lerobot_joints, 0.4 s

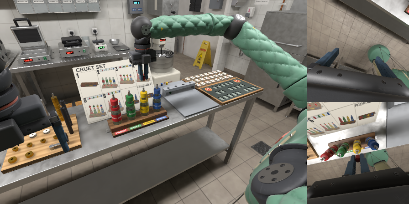R joints 117 10 -95 89 -63 91 -90, 696 186 1101, 0 0 -100, -21 -98 0, 14. L joints 36 121 -19 115 121 -97 12, 440 647 1143, 0 0 -100, 0 -100 0, 110. Torso joints 494. Base. Camera 142 589 1402, 65 -54 -54, -64 -77 0
{"right_j1.pos": 117.4, "right_j2.pos": 9.9, "right_j3.pos": -94.7, "right_j4.pos": 88.6, "right_j5.pos": -63.3, "right_j6.pos": 90.9, "right_j7.pos": -89.9, "right_grip.pos": 13, "left_j1.pos": 36.0, "left_j2.pos": 120.6, "left_j3.pos": -19.3, "left_j4.pos": 114.9, "left_j5.pos": 120.7, "left_j6.pos": -96.8, "left_j7.pos": 12.2, "left_grip.pos": 100, "t1.pos": 494.0, "forward.pos": 0.0, "left.pos": 0.0, "turn_left.pos": 0.0}

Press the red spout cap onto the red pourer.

{"right_j1.pos": 116.9, "right_j2.pos": -1.1, "right_j3.pos": -94.2, "right_j4.pos": 75.3, "right_j5.pos": -63.3, "right_j6.pos": 92.0, "right_j7.pos": -91.7, "right_grip.pos": 0, "left_j1.pos": 36.0, "left_j2.pos": 120.6, "left_j3.pos": -19.2, "left_j4.pos": 115.0, "left_j5.pos": 120.7, "left_j6.pos": -96.8, "left_j7.pos": 12.3, "left_grip.pos": 100, "t1.pos": 494.4, "forward.pos": 0.0, "left.pos": 0.1, "turn_left.pos": 0.0}
